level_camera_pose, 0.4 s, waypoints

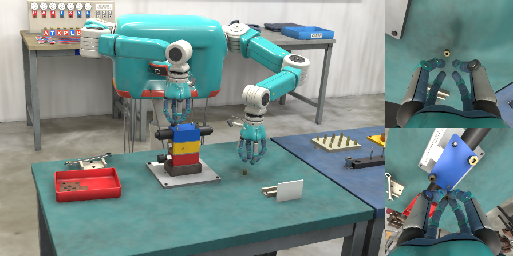R -25 507 1483, 0 100 0, 26 0 -97, 7, tips 0 -15 125, 9 0 123, 0 6 121, -10 0 123. L 228 645 1533, 2 100 2, -17 -1 99, 22, tips 0 18 123, 18 0 123, 0 -18 123, -18 0 123. Base. Camera 707, 2 34 94, 100 -5 0
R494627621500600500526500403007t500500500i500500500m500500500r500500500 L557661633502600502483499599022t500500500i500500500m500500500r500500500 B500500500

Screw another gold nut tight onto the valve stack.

R494627621500600500535500406000t500520488i484496490m500488493r517496490 L557661633502600502483498599022i501500500m500499500
